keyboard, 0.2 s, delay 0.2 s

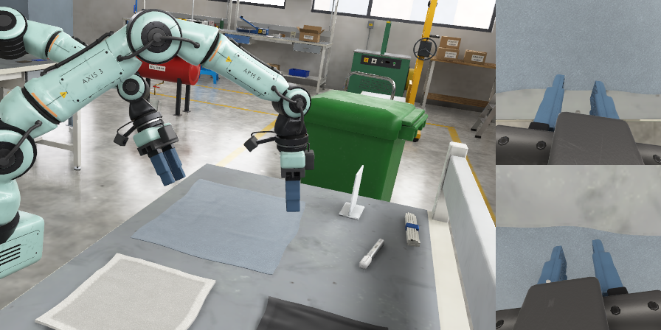R 141 398 946, 15 99 -1, -5 -1 -100, 35. L -132 400 1030, 49 83 -25, -43 -1 -90, 35. Camera 1273, 3 32 95, 99 -11 0

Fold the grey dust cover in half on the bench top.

-
